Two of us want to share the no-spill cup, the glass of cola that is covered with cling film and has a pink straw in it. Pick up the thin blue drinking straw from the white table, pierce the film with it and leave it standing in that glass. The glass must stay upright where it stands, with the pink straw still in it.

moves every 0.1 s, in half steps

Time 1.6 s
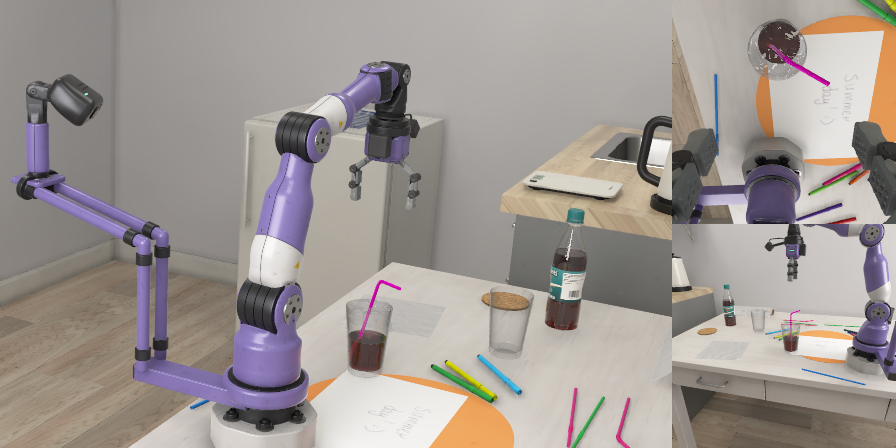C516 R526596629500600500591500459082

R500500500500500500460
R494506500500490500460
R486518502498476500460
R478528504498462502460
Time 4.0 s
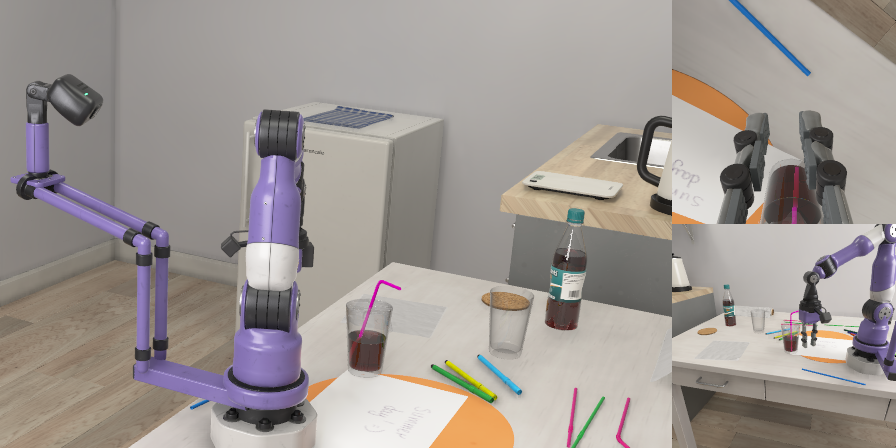C516 R488644622501600497475503597020

R470534482502446502500
R472534482502446502500
R474532480502446502500
R476528482502450502500
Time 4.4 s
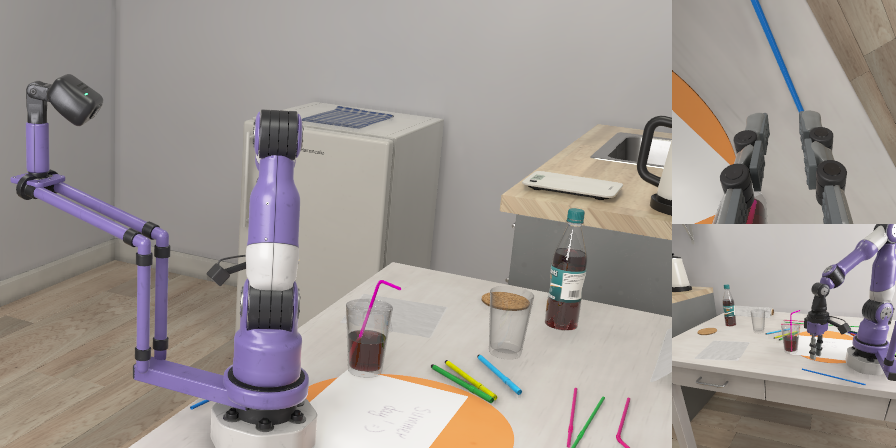C516 R482651618501600498438502578020

R478524484502456502500
R482520486502462502500
R486514488502470502500
R492508492502482502500
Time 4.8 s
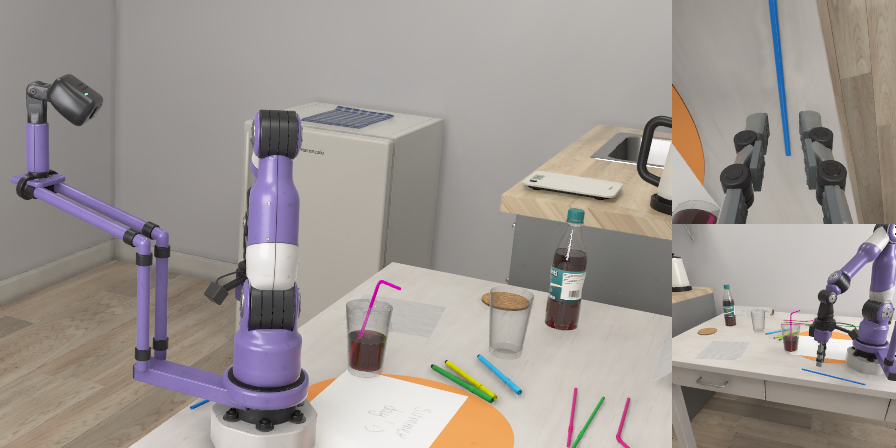C516 R479655615500600500420500560020

hold
R500502500
hold
R500500500
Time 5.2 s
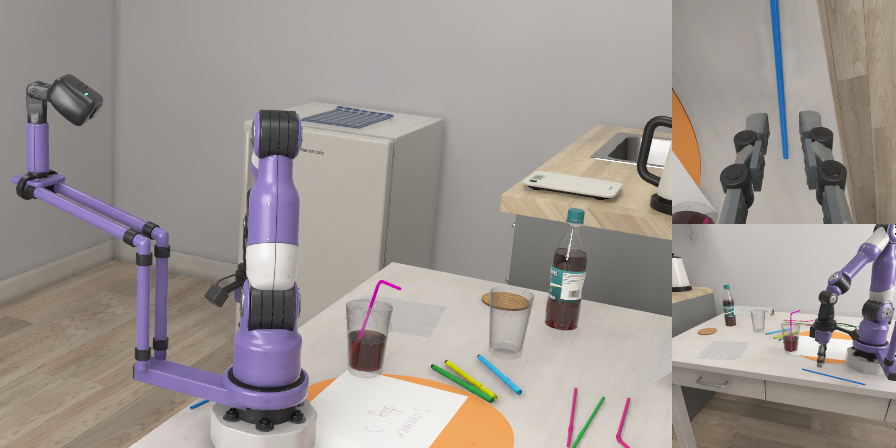C516 R478655615500600500419500559020

R502510500
R504526502
R504534504
R504534504
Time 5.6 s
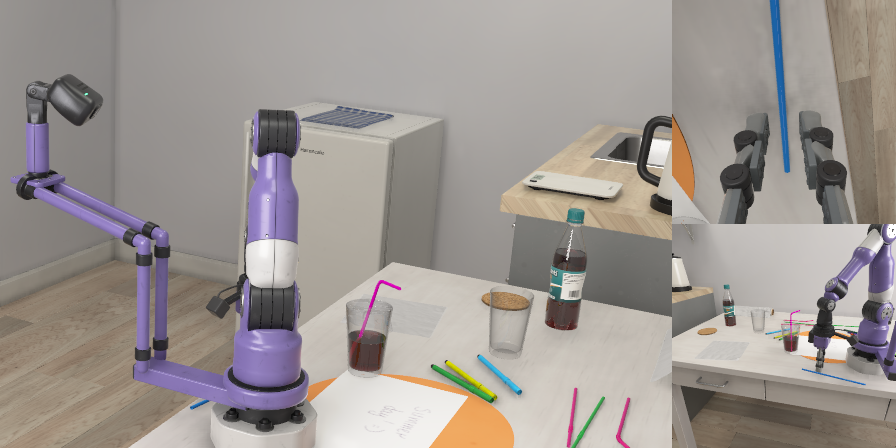C516 R479661616500600500419500559020

R502530502
R500522500
R500512500
hold
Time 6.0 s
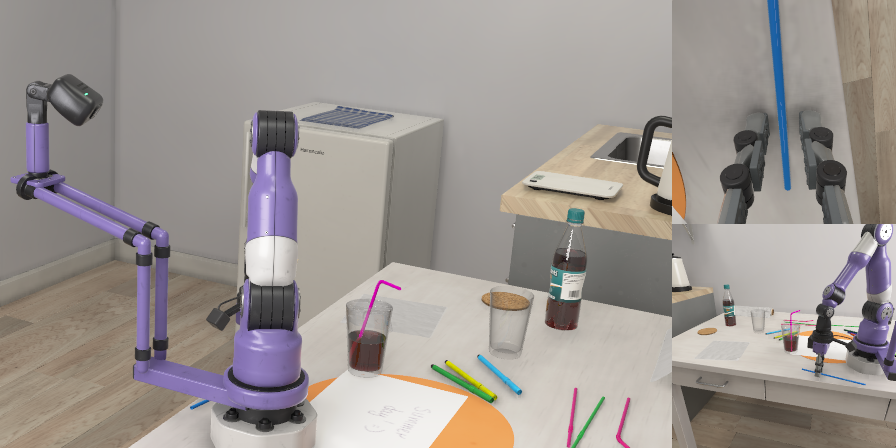C516 R479665616500600500419500559020

R500502500500500500480
hold
hold
hold
hold
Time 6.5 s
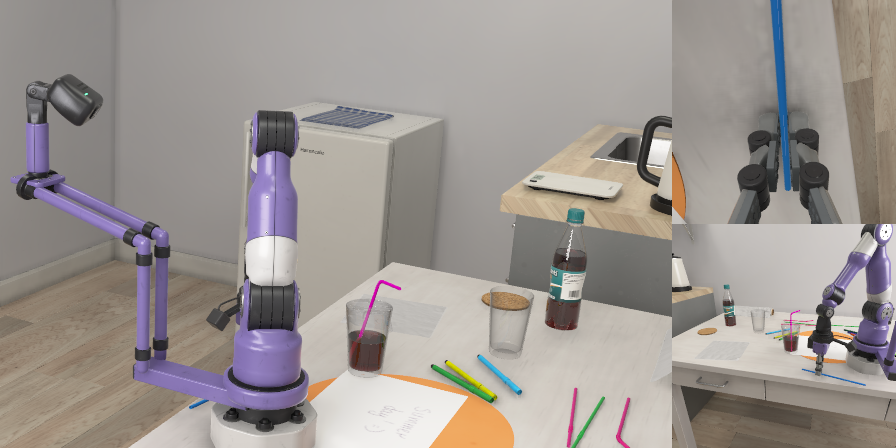C516 R479665616500600500419500559004

hold
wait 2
R508484510496508500500
R516464520492518500500
R524452536494526500500
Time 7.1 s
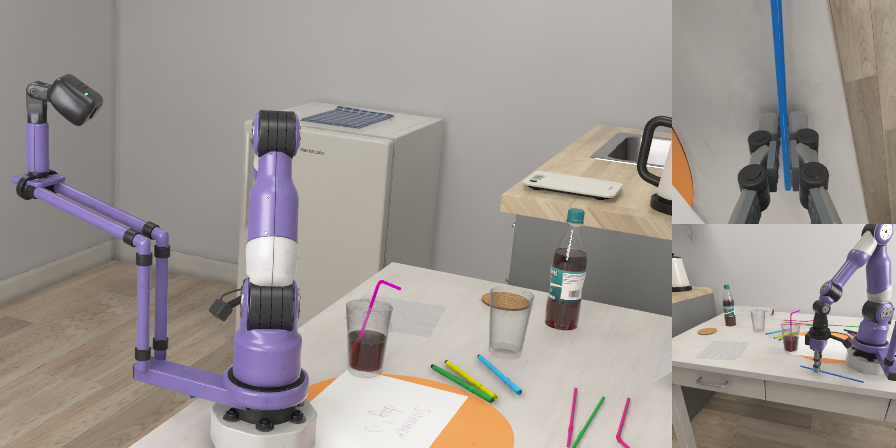C516 R481661618500600497423501564004

R529448550498530502500
R537448566502532502500
R547452581506534500500
R557462587510536500500
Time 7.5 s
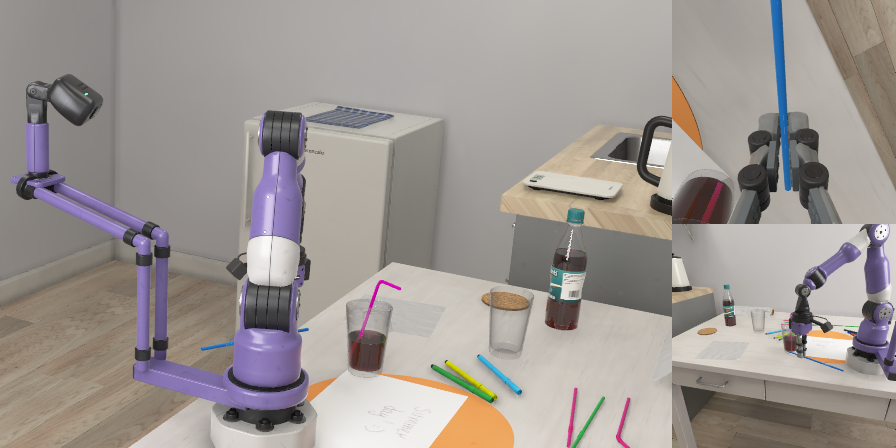C516 R489650632497600498440500580004

R565472587512538500500
R573486583512538498500
R581500577510538498500
R587520563506538498500
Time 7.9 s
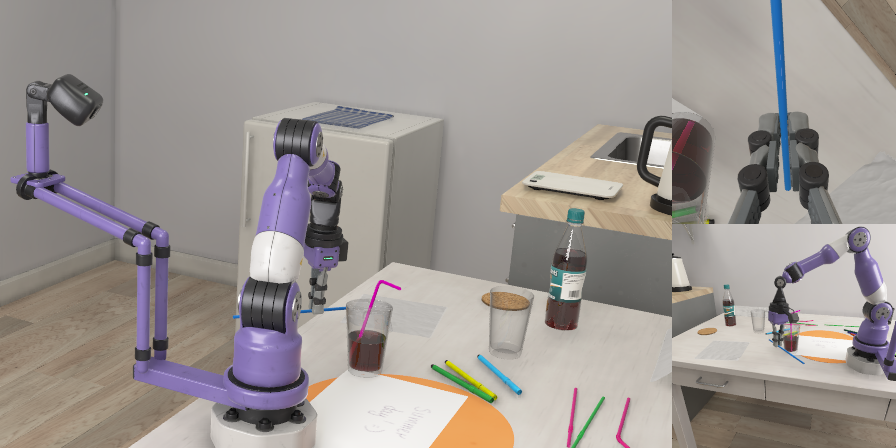C516 R505647650498600506465494594004

R589536549500538498500
R580548533496534498500
R566552517494530498500
R548548505494524498500
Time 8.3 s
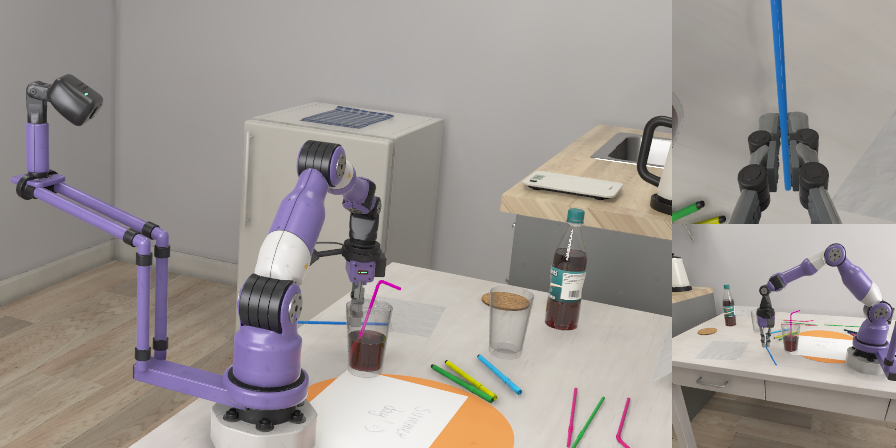C516 R522657657499600503490497599004

R534542498494516498500
R518532498496510498500
R506522498
R502516500
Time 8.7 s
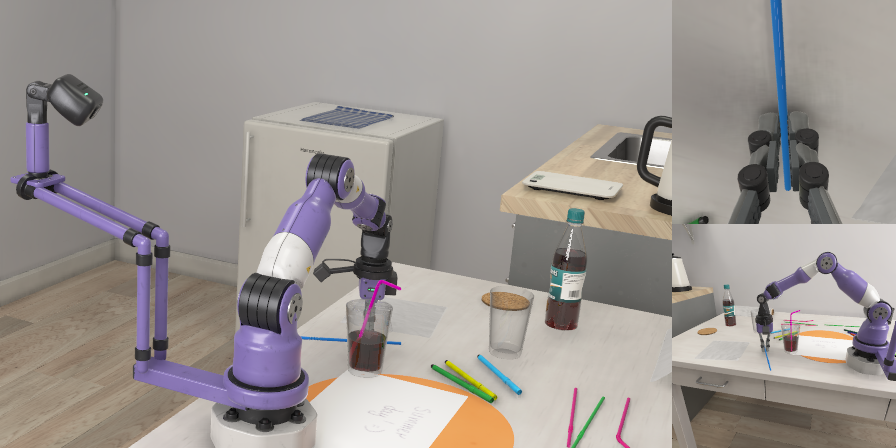C516 R526664657500600500498500600004

R500510500
R500504500
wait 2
R500500500500500500514
hold
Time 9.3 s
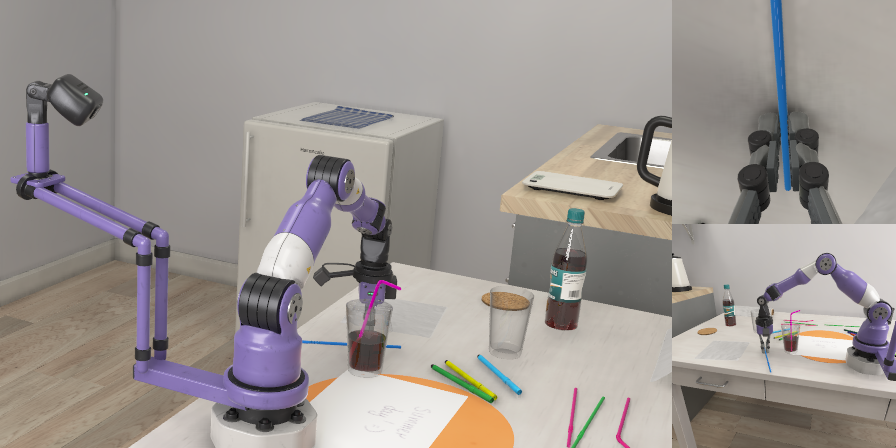C516 R526665657500600500498500600004

hold
hold
hold
hold
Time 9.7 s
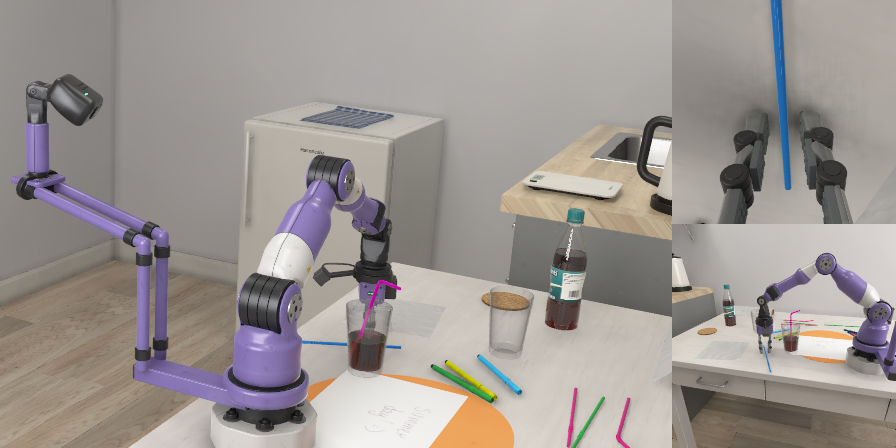C516 R526665657500600500498500600020

R494496500500500494500
R484488500500500480500
R472486500500500466500
R464488500501500456500
